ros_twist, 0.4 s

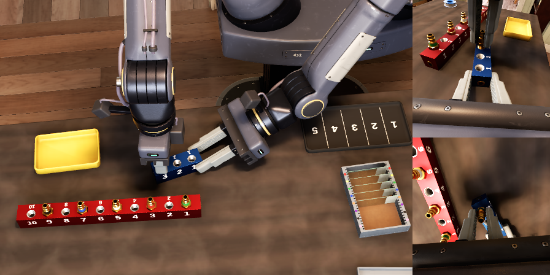R 455 -372 52, 0 0 -100, -99 14 0, 16. L 432 -305 19, 24 -88 -41, -96 -27 0, 30. Camera 1127 -317 1074, -57 2 -82, 9 100 -3

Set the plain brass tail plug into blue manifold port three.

right_twist: {linear: {x: 0.000, y: -0.001, z: 0.000}, angular: {x: -0.01, y: -0.01, z: -0.02}}
right_gripper: {position: 0.031}
left_twist: {linear: {x: 0.000, y: 0.000, z: 0.000}, angular: {x: 0.00, y: 0.00, z: 0.00}}
left_gripper: {position: 0.000}
